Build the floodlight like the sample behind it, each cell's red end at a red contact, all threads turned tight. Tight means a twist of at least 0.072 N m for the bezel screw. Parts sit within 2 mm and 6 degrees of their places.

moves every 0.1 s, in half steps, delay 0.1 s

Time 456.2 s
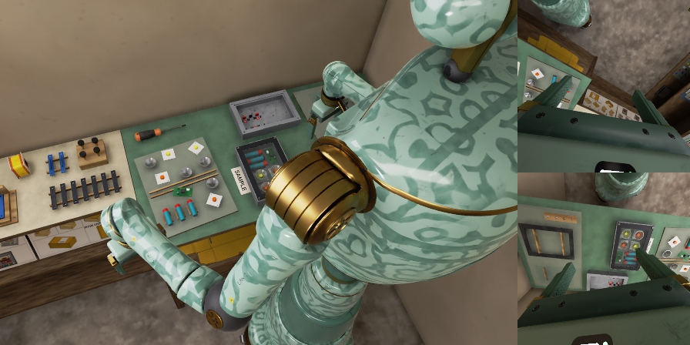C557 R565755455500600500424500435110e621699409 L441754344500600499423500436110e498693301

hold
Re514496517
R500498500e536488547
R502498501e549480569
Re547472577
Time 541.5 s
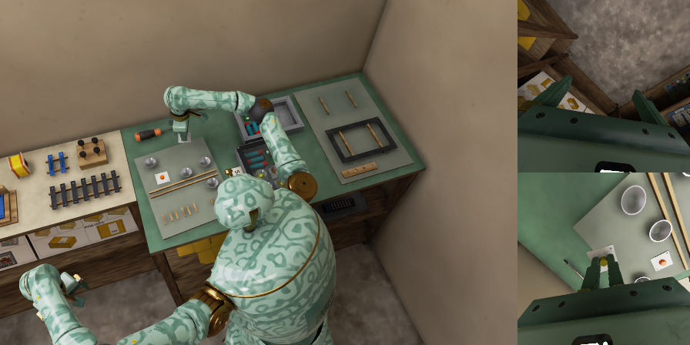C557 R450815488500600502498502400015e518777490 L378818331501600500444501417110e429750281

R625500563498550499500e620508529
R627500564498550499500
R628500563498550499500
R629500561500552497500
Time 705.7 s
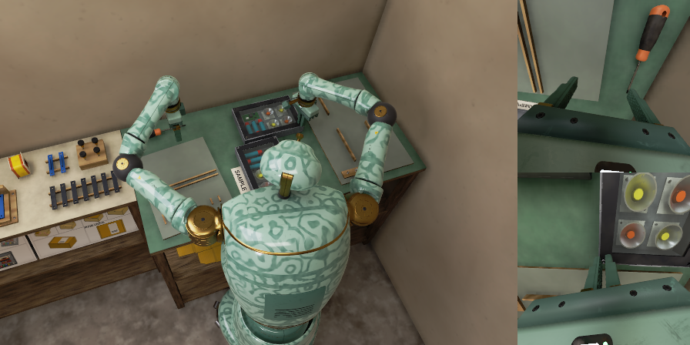C557 R560824514501600500440501580008e615755469 L438811491500600500465500594090e412779428

R500498500502446501508
R498496499502402501500
R500498500502382501500
R500498500500378500500
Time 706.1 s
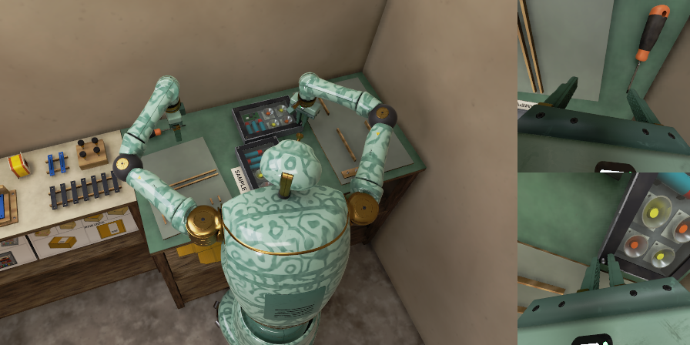C557 R560824515500600500410500544016e617758470 L438811491500600500465500594090e412779428

R501500498501378498500
R500500497501378498500
R501498498500378500500
R501498498500378500500
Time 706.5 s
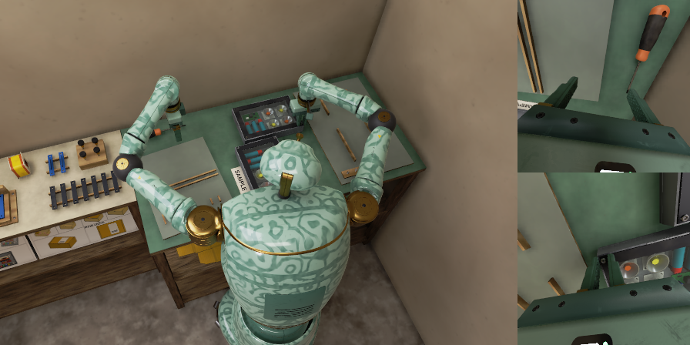C557 R560824515501600500409501459016e619766472 L438811491500600500465500594090e412779428

R501500498502378501500
R501500498502378501500
R501500498501378498500
R500498500501378498500
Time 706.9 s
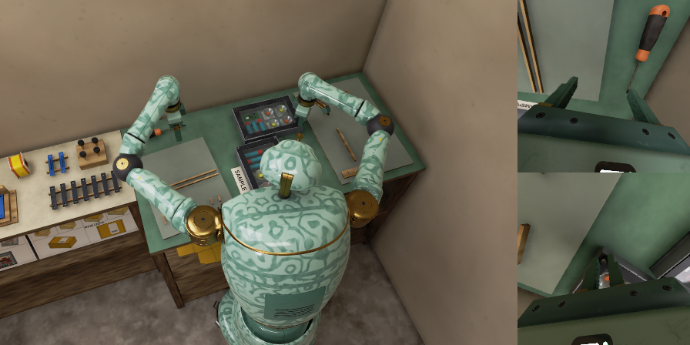C557 R560824515500600500474500403016e620774473 L438811491500600500465500594090e412779428

R498498499500378500500
R500500497500378500500
R500500497501378498500
R501500498502378501500
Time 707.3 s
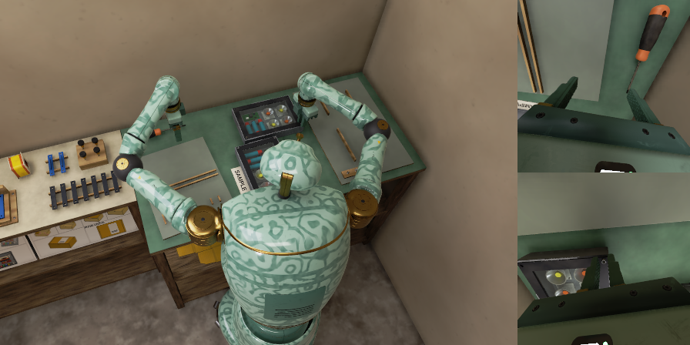C557 R560824515500600500558500419016e619781474 L438811491500600500465500594090e412779428

R501498498500378500500
R501500498500378500500
R498498499500378500500
R500500500502378501500e493522502
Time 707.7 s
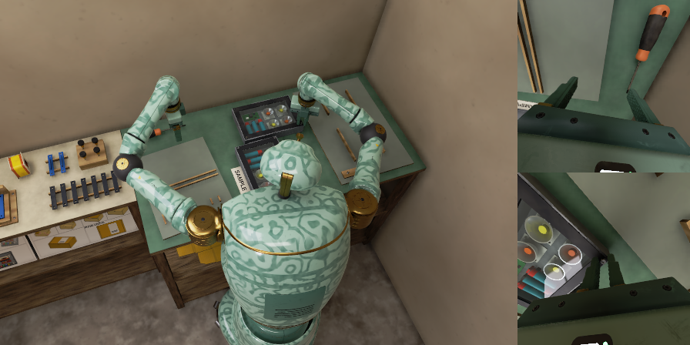C557 R560824515500600500600500494016e618788475 L438811491500600500465500594090e412779428

R501498498502376501500e497510500
R501498498502378501500e500504500
R500498497500378500500e500498500
R498500499500378500500
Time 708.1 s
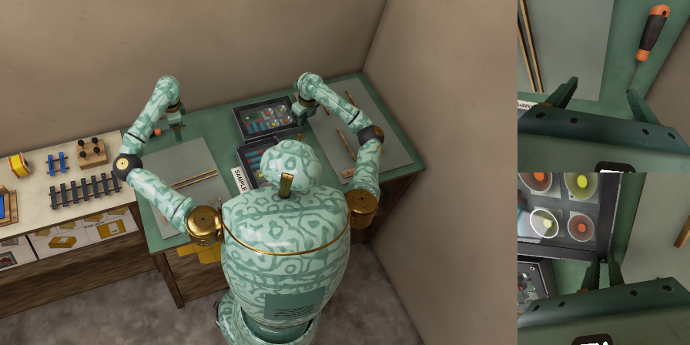C557 R560824515500600500568500574016e617791475 L438811491500600500465500594090e412779428

R498498499500378500500
R501500498502394501492
R501500498502476501500
R501500498500566500500
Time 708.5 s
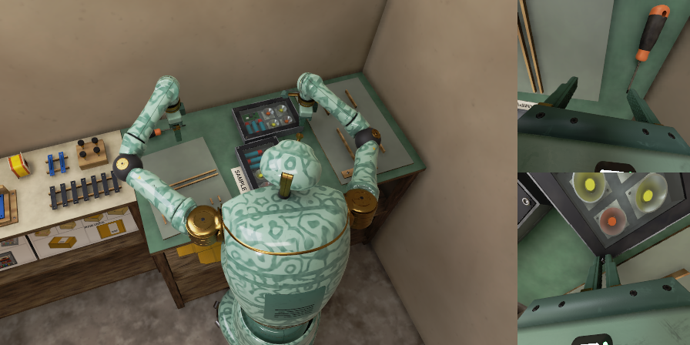C557 R560824515500600500497500600008e615795475 L438811491500600500465500594090e412779428

R501498498498614499500
R501498498498624499500
R501498498500624500500
R501498498501624498500
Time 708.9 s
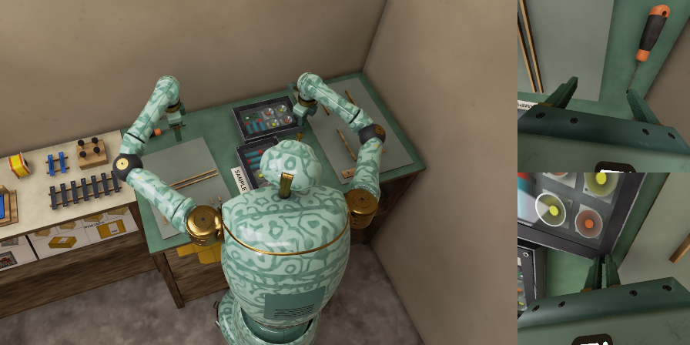C557 R560824515500600500568500573009e617789475 L438811491500600500465500594090e412779428

R501498498498624499500
R501498498498624499500
R501498498500624500500
R500498500500622500500
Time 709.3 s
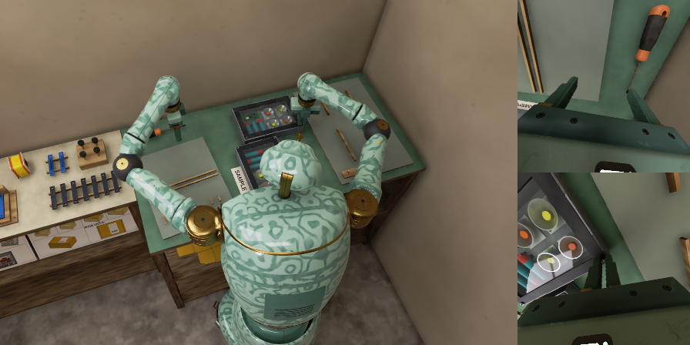C557 R560824515500600500600500493009e619781474 L438811491500600500465500594090e412779428

R500498500500622500500
R500496500498622499500
R501496498498622499500
R501496498500622500500
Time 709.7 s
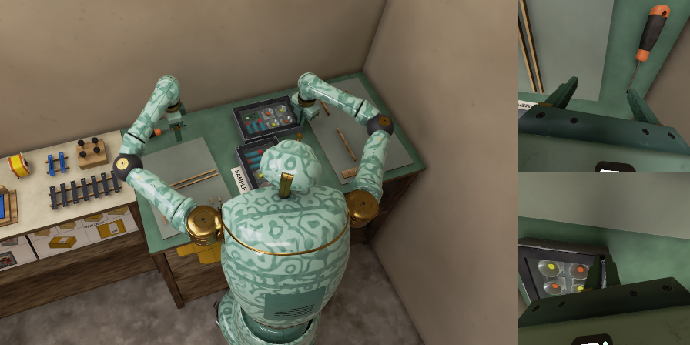C557 R560824515500600500558500418008e620774473 L438811491500600500465500594090e412779428

R500496500500622500500
R500496500500622500500
R500496500500622500500
R498496499500622500500
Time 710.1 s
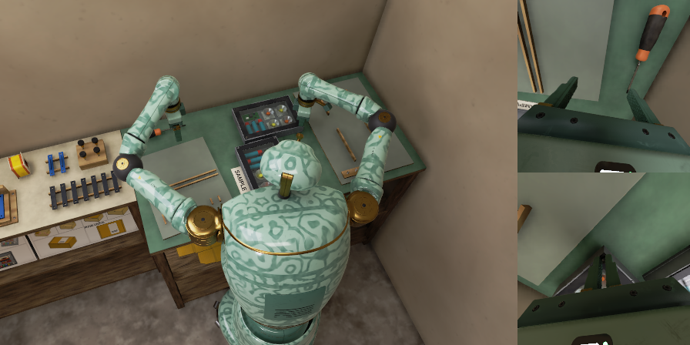C557 R560824515500600500473501404008e619767472 L438811491500600500465500594090e412779428

R498496499500622500500
R498496499500622500500e487460491
R498496499499622502500
R498496499499622502500
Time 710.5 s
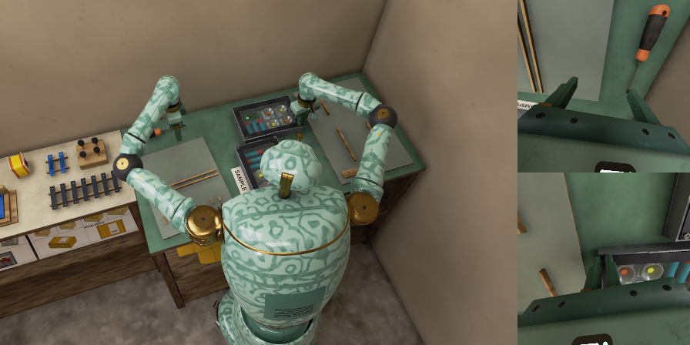C557 R560824515501600501408501460009e617760471 L438811491500600500465500594090e412779429

R498496499499622502500e491480495
R498496499500622500500e496492499
R498496499500622500500e500500500
R498496499499614502500e503504503
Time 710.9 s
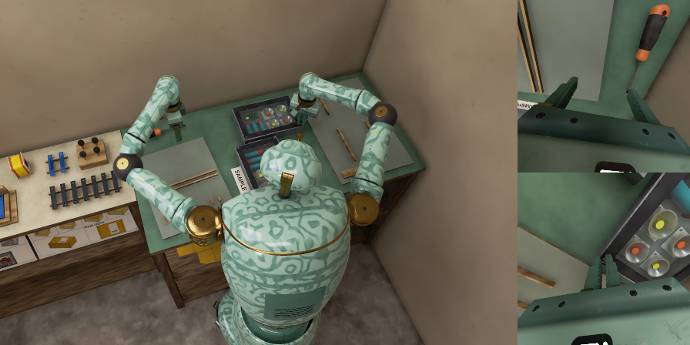C557 R560824515501600501411501546009e615755469 L438811491500600500465500594090e412779428

R498496499499572502500
R498496499500528500500e504504501
hold
hold
